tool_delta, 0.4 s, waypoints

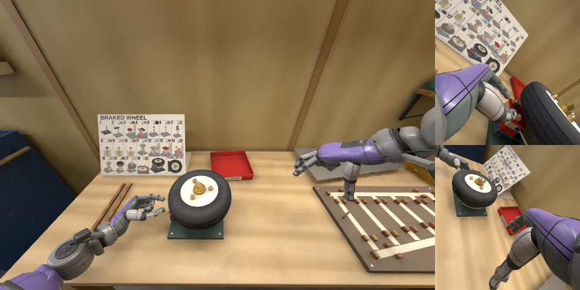R 266 289 252, 0 100 0, -71 0 71, 96, tips 15 -12 123, 23 106 124, 6 106 125, -10 40 66. L -193 443 290, 94 18 27, 28 0 -96, 13, tips 15 -27 124, 15 -67 125, 7 -44 74, -10 -40 66. Base. Head 0 34. Camera 1359, 0 57 83, 100 0 0

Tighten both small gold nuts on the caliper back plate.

R500500500t500500500i500500500m501500500r500500500 L499530506552500491500t500500500i500500500m500500500r500500500 B500500500
